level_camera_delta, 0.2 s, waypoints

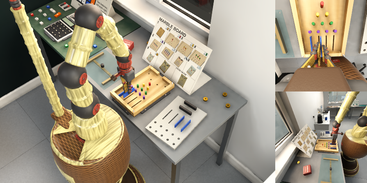R -125 1418 1184, 2 100 0, 66 -1 -75, 4. Camera 1499, -4 77 64, 100 5 0

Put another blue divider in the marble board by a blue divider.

R492515506501501502496
